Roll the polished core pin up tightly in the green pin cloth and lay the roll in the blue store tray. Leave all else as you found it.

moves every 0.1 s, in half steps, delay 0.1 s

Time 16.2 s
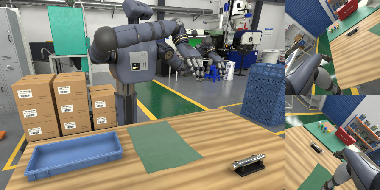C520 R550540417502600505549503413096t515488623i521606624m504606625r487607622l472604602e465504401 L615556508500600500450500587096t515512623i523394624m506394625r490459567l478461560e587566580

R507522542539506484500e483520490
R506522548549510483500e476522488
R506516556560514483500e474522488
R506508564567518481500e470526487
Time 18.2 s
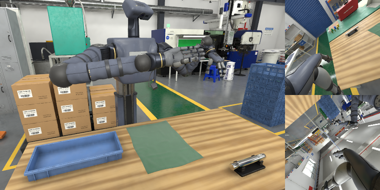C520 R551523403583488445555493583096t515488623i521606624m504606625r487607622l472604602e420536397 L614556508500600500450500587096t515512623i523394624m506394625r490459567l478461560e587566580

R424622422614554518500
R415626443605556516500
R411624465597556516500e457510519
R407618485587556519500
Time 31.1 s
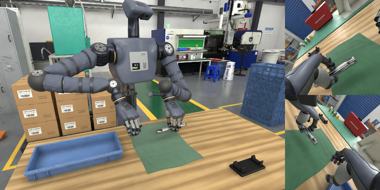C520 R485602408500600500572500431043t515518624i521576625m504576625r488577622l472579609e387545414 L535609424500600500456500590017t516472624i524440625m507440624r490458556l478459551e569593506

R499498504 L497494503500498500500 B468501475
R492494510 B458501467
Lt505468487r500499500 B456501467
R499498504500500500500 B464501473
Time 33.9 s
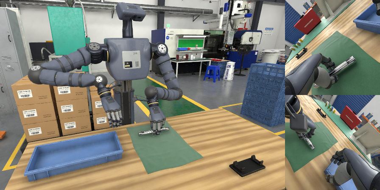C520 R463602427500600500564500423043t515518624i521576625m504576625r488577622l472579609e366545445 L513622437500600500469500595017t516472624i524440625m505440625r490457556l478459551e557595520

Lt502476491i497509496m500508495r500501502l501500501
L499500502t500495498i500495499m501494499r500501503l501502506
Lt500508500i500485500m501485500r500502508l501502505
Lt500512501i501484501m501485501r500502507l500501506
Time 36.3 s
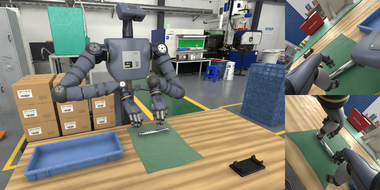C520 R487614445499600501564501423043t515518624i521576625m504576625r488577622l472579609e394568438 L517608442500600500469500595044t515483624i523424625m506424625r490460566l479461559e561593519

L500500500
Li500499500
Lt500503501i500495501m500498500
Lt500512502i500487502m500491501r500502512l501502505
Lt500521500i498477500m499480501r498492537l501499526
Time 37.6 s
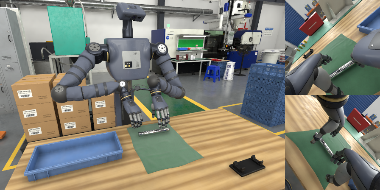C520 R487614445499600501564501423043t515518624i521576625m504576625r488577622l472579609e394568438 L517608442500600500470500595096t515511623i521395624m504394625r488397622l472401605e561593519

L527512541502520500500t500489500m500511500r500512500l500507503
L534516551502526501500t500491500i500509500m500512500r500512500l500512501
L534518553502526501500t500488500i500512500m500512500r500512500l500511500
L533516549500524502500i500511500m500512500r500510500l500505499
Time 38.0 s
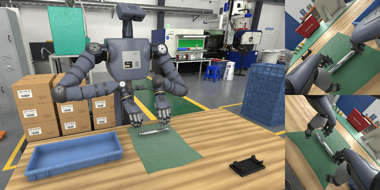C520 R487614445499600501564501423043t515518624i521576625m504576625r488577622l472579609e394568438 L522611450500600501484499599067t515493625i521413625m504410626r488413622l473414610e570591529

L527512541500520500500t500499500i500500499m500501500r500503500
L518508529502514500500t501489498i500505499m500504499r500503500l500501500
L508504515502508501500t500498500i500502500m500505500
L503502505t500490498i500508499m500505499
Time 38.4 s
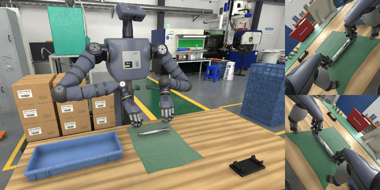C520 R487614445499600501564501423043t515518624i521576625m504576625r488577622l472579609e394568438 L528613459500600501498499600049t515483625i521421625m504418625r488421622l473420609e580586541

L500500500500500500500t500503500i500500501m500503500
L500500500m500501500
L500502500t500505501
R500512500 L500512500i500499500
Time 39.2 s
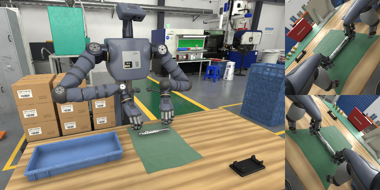C520 R487618445499600501564501423043t515518624i521576625m504576625r488577622l472579609e394569439 L528618460500600502500498600044t515482624i521424626m504424625r488423622l473421609e580586544

R500520500500500500500 L500520500
R498514500 L500514500
hold
hold
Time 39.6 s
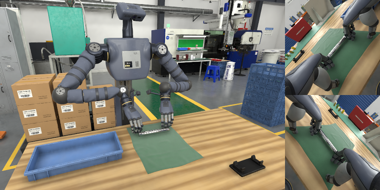C520 R487622445499600501564502423043t515518624i521576625m504576625r488577622l472579609e394571440 L528622460500600501501499600043t515482624i521424625m504424625r488423622l473421609e580586545

hold
hold
R500506498 L500506502
hold
hold
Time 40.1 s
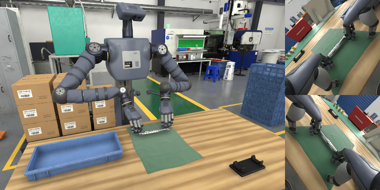C520 R487622445499600501564501423043t515517624i521576625m504576625r488577622l472579609e394571440 L528622460500600500501500600043t515482624i521424625m504424625r488423622l473421609e580586545

Rm500501501 L500506500
R498506500t501500500
Ri500500501
Rt501505500i500496500m500496500r500495500l500496500 L500506500t500495500i500505500m500505500r500505500l500505500
R500506498t500505500i500495500
R499508496500500502500t500505500i500494500m500495500r500495500l500496500 L501506498t500495500i500505500m500505500r500505500l500505500
R499508496500500500500t500504500i500495500m500495500r500496500l500496500 L501508498502500500500t500496500i500505500m500504500r500504500l500504500
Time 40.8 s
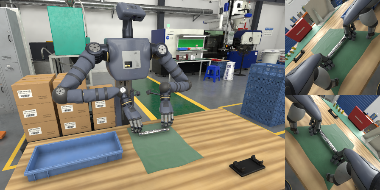C520 R487622445500600501564501423037t515521624i521573625m504573625r488573622l472575609e394571440 L528622459500600500501500600036t515479625i521426625m504428625r488428622l473425609e580586545

Rt500501500i500498500m500499500r500496500l500495500 L501506498t500495499m500501500r500505500l500505500
R497506497t500508499i500496499m500499500r500495500l500494500 L502506500t501486497i500508498m500503499r500505500l500505500
R499506496t501516496i500491498m500497499r500496500 Lt502479494i500512497m500505498r500504500l500504500
Rt502522494i499488497m500494498 L502506500t501482495i500512498m500506499r500503500l500503500
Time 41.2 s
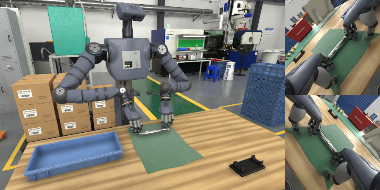C520 R487622444500600501564501423030t515525624i521570625m504570625r488567622l472569609e393571440 L528622459500600500501500600022t516468623i521431625m504432624r488433622l472431609e579586545

R500506500498500500500i499489498r500498500l500498500 Lt499510503i500499501m500499501r500497500l500497500
Rt500506499i500493499m500496500r500497500l500497500 Lt498517505i500495502
R498498500502500500500t500502500i500494499m500497500r500496500l500496500 L500500502500500500500
Ri500494499m500497500 Li500495501m500498501
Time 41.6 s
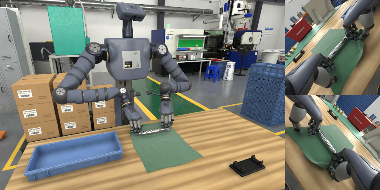C520 R488623444500600500564500423005t517543619i521562624m504564624r488564622l472566609e394571440 L528622459500600500501500600023t515471624i521434625m504433625r488432622l472430609e579586544

Rt500503500i500495499m500497500r500497500l500497500 Lt500503500
Ri500496499m500497500r500497500l500497500 Li500496500
Rt500504499i500496499m500497500r500497500l501497500 L500502500t500502500
R502502500t500506498i500494499m500497500r500497500l501497500 Lt500496500i500504500m500505500r500505500l500505500
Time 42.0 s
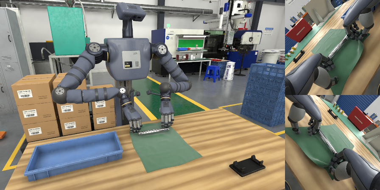C520 R488622444500600501564500423000t517544620i521558624m504560624r488560622l472562609e393571440 L528622458500600500501500600028t515474624i521431625m504432625r488431622l472429609e580586545

R501506498498500500500t500507497i499493498m500497499 L501504498i500504500
R501508498t500507498r500498500l500498500 L501506496t500496500i500505500m500505500r500505500l500505500
R500510498t500504499i500495499m500499500r500498500l500498500 L501508498500500500500t500496500i500505500m500504500r500504500l500504500
R499508494t500501500i500496499m500500501 L501508498t500496500
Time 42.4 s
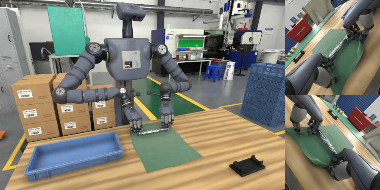C520 R488623444501600500564499423000t516544621i520557624m504557623r488557622l473559609e393571440 L528622458500600500501500600020t515471624i521435625m504437625r488437622l472435609e579586544

R500508494499500502500t500499501i500498500m500501501 L503508497t501494498i500503499m500502499r500505500l500505500
Rt499497501i500499500r500499500l500499500 Lt502485496i499507498m500505499r500505500l500505500
R499508496t499497502i500501501m500501501 Lt502479493i499510497m500506498
Rt499496501r500499500l500499500 Lt502484494
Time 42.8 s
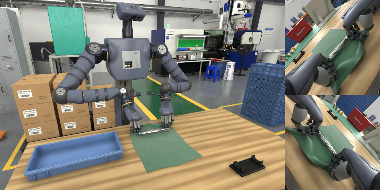C520 R488623443500600499564499423000t516541622i521555624m504557624r488555622l473557609e394571440 L528622457500600499501501600004t516460622i521441624m504441624r488442622l472440609e579586544

Rt499496501i500502501 Lt501493497m500504499r500502500l500502500
Rt499496501r500499500l500499500 Lt500497499i500504499m500501500r500502500
Rt500500501i500501500 L502506500t501494498i500506498m500502500r500502500
R497508497t501507498i500497499m500498500 Lt501491497i500508498m500502500l501501500
Rt501514495i500493498m500496499 L502508500500498498500t501490496m500503499r500501500l501501500
R499508494t501515494i500492497r500499500 L501508498i500509497r500501500l500502500
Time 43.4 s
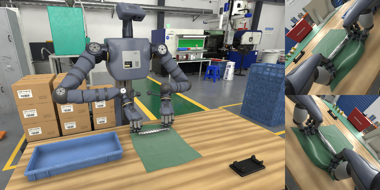C520 R488623443500600499564499423000t516541622i521556624m504557624r488554622l473556609e394571440 L528622457500600499501501600000t516456621i521442624m504445624r488445622l472443609e579586544

R499508494502502500500m500497499l500499500 Lt501489496m500503499r500502500
Ri499492497m500497499r500499500 L503506497i499509497
R499508496 Ll500501500
R499508496m500497499r500499500l500499500 Lt501488495
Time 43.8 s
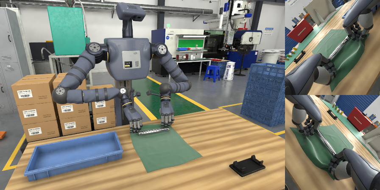C520 R488623443501600500564499423000t516542622i521555624m504555624r488553622l472555609e394571440 L528622457500600498500502600000t516456621i521442625m504447623r488447622l472445609e579586544

Rt502514494i499491497 Li500510496r500501500
Lm500502499
Rt502515494
R499506494 L501504498
R499494490m501497499 L502492493504500499500
R502478485501500504500i500490497r500499500l500499500 L505478486
R506468482 L507466480502500500500
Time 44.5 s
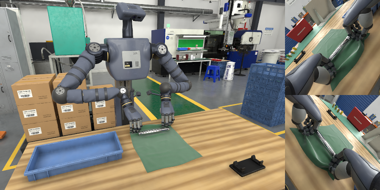C520 R489621441500600500564500423000t515543622i521556625m504554624r488552622l472554609e394570440 L529621456500600500500500600000t517456621i522442625m504447623r488448622l472446609e579586543

R509466479t502514494m500496498 L508464475502500500500
R511470470i499489496r500499500l500499500 L510470468
R513474462t502514494 L513478462
R516484457 L516486457
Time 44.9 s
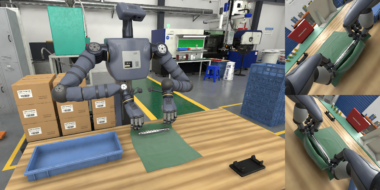C520 R491614436499600500564500423000t515544622i522555625m504554624r488551622l472553609e395567437 L531614450501600501500499600000t517456621i522442625m504447623r488448622l472446609e580585536

R515492455 L515492455
R515500455e511486487 L516500457
R516506457 L514506459
R515512461 L513512462500500500500
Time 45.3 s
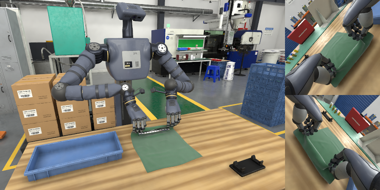C520 R494613426499600500564501423000t515544622i522555625m504554624r488550622l472552609e398564434 L534613440501600501500499600000t517456621i522442625m504447623r488448622l472446609e579584529

R511516464 L512516466
R509520471 L511520470
R507522478 L509522477
R504522484 L507522486
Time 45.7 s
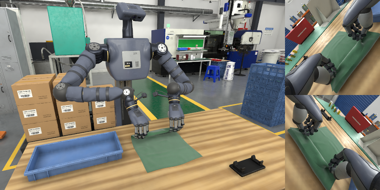C520 R497617419499600500564501423000t515544622i522555625m504554624r488550622l472552609e400564433 L537617433501600501500499600000t517455621i522442625m504447623r488448622l472446609e578584525

R503520489 L504520491l500501500
R503514495 L501514496
hold
hold
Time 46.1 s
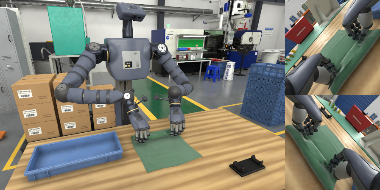C520 R497621417499600500564501423000t515544622i522555625m504554624r488550622l472552609e401566434 L538620431501600501500499600000t517455621i522442625m504447623r488448622l472446609e577585525

hold
R500500498i498490496 L501500498i499510497l500499500
R502500493t501506498i499495498m500500499r500504500l500504500 L502500493t500496498i499506498m500498500r500496500l500496500
R504500491t500493501i499504500m500507501r500511500l500507500 L504500491t499508502i499498500m500492502r500491500l500492500
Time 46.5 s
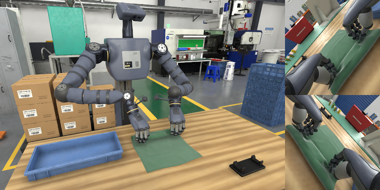C520 R497621417499600500564501423000t515544622i521555625m504554624r488551622l472553609e401566434 L538621431501600501500499600000t517456621i522442625m504447623r488448622l472446609e577585525

R504496491t500485502i500509500m500511501l500515500 L504498491t498515503i500493500m500488502r500489500l500490500
R502484493t500484502i500510500r500511500l500511500 L502484493t499516503i500491501r500491500l500492500
R501468498i500507500l500507500 L501468496t499510502i500494501r500494500l501493500
R500460502t500497500i500502500 L499460502498500500500i500498500
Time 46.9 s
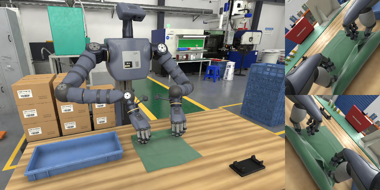C520 R498618415499600500564501423020t515530624i521564625m504565625r488564622l472566610e401565433 L538618429501600501500499600020t515470624i521435625m504436625r488436622l472435609e577584523

R499462511495500497500e492484494 L494464510494500501500t500501500l500498500
R495478528489500488500 L488476526485500504500
R491490546482502480500 L480490542473500507500
R488498557479502474500t500500501 L476498552469498506500e508516587
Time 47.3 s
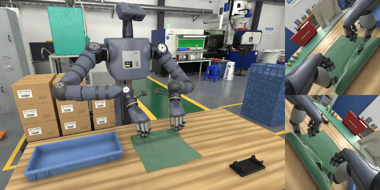C520 R498612418505600494563492423022t515528624i521565625m504565625r488566622l472567610e399563433 L536612432499600493500507600022t515472625i521434625m504435625r488434622l472432609e578584525

R489500561479502474500 L473500554467498506500
R488502559481502474500 L472502553467498508500
R490504558481500474500 L474504552467498508500
R488504559479500474500e469534549 L474504552469498508500
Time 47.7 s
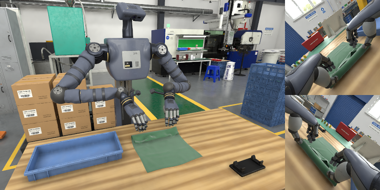C520 R496612430524595479558469425022t515528625i521565625m504565625r488566622l472567610e391571441 L530612443494595468497532595022t515472625i521434625m504435625r488434622l472432609e578587545

R490502558479502474500e473532548 L474504552469500506500
R492502550482502480500 L478502543472500505500
R495504536488500485500 L483504531481500505500
R496504517494500491500 L492504517490500502500
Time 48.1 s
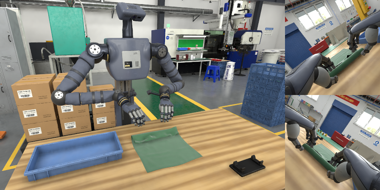C520 R494611441539586466551449430022t515528625i521565625m504565625r488566622l472567610e385577452 L525611452490585449495551586023t515472625i521434625m504435625r488434622l472432609e571589566

hold
hold
R502500500
hold
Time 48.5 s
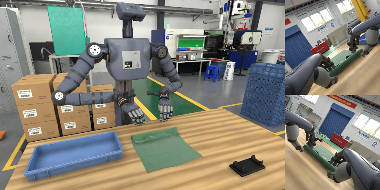C520 R494612443541584465550447431022t515528625i521565625m504565625r488566622l472567610e384579454 L525612453489584447495553585023t515472625i521434625m504435625r488434622l472432609e568589570

hold
Lt504498500i500496501m500499500
Lt527487497i501476501m500488503r499495501l500499500
Lt546468485i503451493m500455503r498473502l497491500
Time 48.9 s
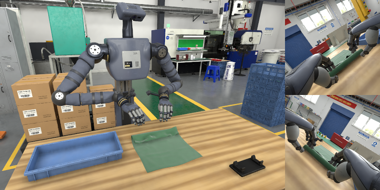C520 R494612443541584465550447431022t515528625i521565625m504565625r488566622l472567610e384579454 L525612453490584447495553585023t518471625i521431626m504434626r488434622l472432609e568589570

Lt544451469i504441480m500436493r496444493l492470495
Lt519444458i504450473m501434476r496435478l490459486
Lt492453463i502474481m501461478r497453475l491460478
Lt488474479i501489490l497478485
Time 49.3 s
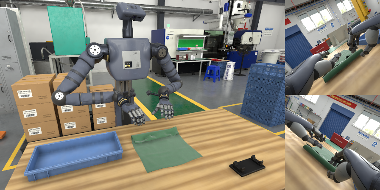C520 R494612443541584465550447431022t515528625i521565625m504565625r488566622l472567610e384579454 L524612453489584447495553585037t569414588i526363604m504359614r483369610l463396600e568589570

Lt491490493i501496495m500492492r500492492l499489491
Lt496498499l500495495
Rt504502500i500505501m500501501 Li500498497
Rt528514497i501523501m500513504r499505501l500501500 Li500498497l500498498
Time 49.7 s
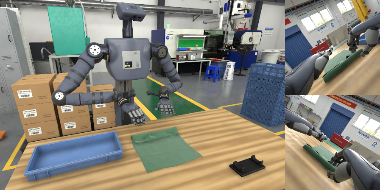C520 R494612443541584465550447431022t515528625i521565625m504565625r488566622l472567610e384579454 L525612453489584447495553585028t556396574i527359600m504347603r483355597l461378587e568589570

Rt546533484i503550492m500536504r498527502l497511500
Rt544549468i504559480m500564492r496556493l493524496 Ll499498497
Rt518555458i504550473m500569474r496565478l490541485
Rt493546463i503527481r497547475l491539481 Ll500501500
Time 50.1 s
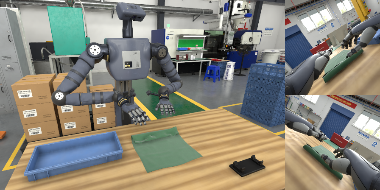C520 R494612443541584465550447431038t568569602i525624613m504620626r484610621l467586608e384579454 L525612453490584447495553585028t556397574i526359600m504347602r483355597l460376584e568589570

Rt488526479i501512489l496525485 Ll500501501
Rt490509494m501506494r500507492l500509492
Rt495502500m501503497l500503496
R498510500t496501501i500501499l499503496 L500508500
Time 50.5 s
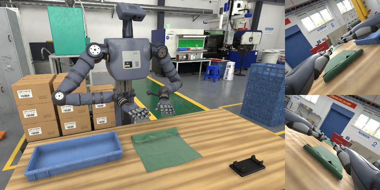C520 R494612443541584465550447431029t558603574i526643598m504652603r482644598l461618590e384579454 L525612453490584447495553585028t556397574i526359600m504347602r483355597l460377585e568589570

R499528502500502500500t498500501m500501499l499504496 L500526502
R500548506500504500500t497501500 L499546504500502500500
R501562510500504500500t501500500e511522518 L499562504500504500500
R502566510500504498500e513520517 L501566504500504500500
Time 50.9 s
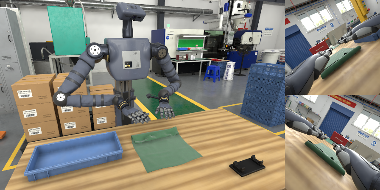C520 R494619443541584464548447430029t554604575i526644597m505653602r482645597l460623585e384581456 L524619454489584447496553585028t556397574i526359600m504347602r483355597l460377585e566590572

R501560506500504498500 L503560503
R499550504t501500500 L501550504500502500500
R499540502 L500538502
R500532500 L500532500
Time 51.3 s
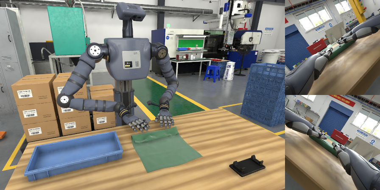C520 R494631445541584463547446430030t557604575i526644597m505653602r482645597l460623585e386585460 L525631455488584447498553585028t556397574i526359600m504347602r483355597l460377585e561592574

R502530500t497501500 L501530498
R503522495t496501500 L502522493
R503512489t497501500 L505514488r500502502
R507508478t502499500r500498504 L509510479i500498497
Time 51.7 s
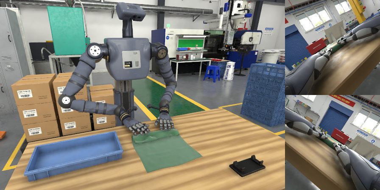C520 R495636444541583463546446430029t554604575i526644596m505654601r482647594l460623585e388587462 L525636454488583446498554584030t556397574i527357598m504347602r483352594l460377585e557593574

R510506468t502499500r500497505e512496481 L513508470r499504504e523504467
R513504462r500496506 L514508465i500498497r499504504e527502460
R513504462i500498502r500494507 L514506465i500500499r499503504
R513506464r500493508 L514506465i500499497r499503504
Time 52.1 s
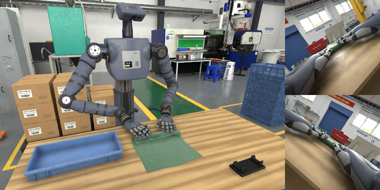C520 R497636437541583462546445430030t555604574i526644596m505653602r483648594l460623585e389586459 L527636447488583446498554584030t556397574i527355596m504347602r483355597l460377585e559595569

R511508464r500493508 L514506465i500499497
R513510464i500501499r500492509 L515508463i500499496
R513512462r499492508 L517508463i499498495
R513512462507500502500r499496503 L515506463i499500498
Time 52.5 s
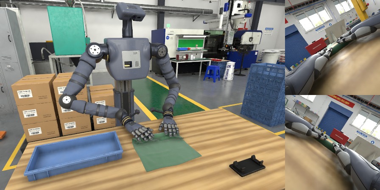C520 R500635430541582461546444431030t555604574i527643597m505653602r483644599l460623585e392585456 L530636440488583446498554584031t556397574i527355594m504347602r482356598l460377585e562595561

R511514464r498498501 L513502464i500502503
R513516464r498499500e516494481 L513502462i500503505r500501501
R513514462r498499499e516492481 L513502462
R513514462r499499499e514494484 L513502464r500499499
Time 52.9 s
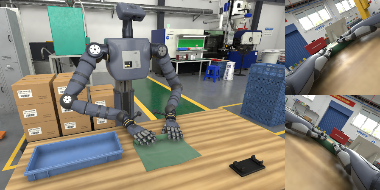C520 R503636422540583461546445431030t555604574i527644597m505653602r482643600l460623585e395584453 L533636433488584447498554584030t556396574i527356596m504347602r482357600l460377585e565595554

R511512464r500500497e515496486 L513502464t499500501r501498498
R511508464t501499501r501502495 L513502464t501501501
R511506462t500499503r501502496 L513504464t501501502
R513506462r501501499 L513506464
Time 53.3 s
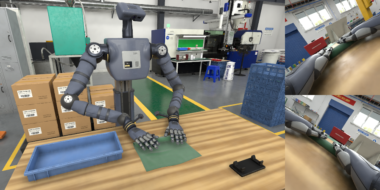C520 R505636414541583463546446430029t556605572i527644597m505653602r482643598l460623585e398583450 L536636425487583446498554584029t557396572i527357596m504347602r483356598l460377585e567595546

R513508462r501500502 L513506464t498501503
R511510464t498499504r500500501 L514508467t496500504
R509510471t500498504r500501499 L512508474
R505512478t498499504 L510510481t495500504
